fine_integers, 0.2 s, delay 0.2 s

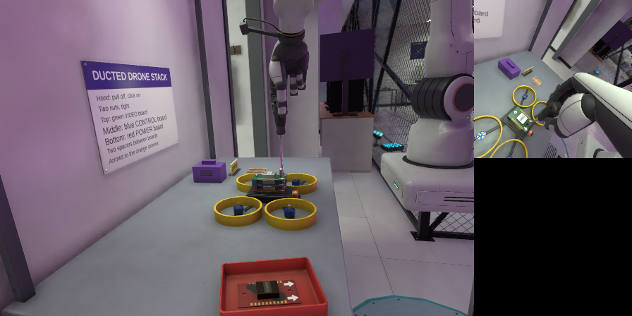R 489 72 1143, 2 1 -100, 21 -98 -1, 26, tips 21 43 176, 33 91 178, 9 88 178, -15 61 80, -32 59 72. Base. Camera 383 887 1215, 28 -93 -25, -96 -27 -8
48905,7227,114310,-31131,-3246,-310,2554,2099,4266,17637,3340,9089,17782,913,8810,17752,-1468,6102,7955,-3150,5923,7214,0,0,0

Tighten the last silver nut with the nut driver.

48917,7258,114029,-29570,10297,67,1094,2261,5900,17237,3182,8142,17514,881,8108,17474,-1500,6142,7933,-3037,5921,7251,7,-16,2
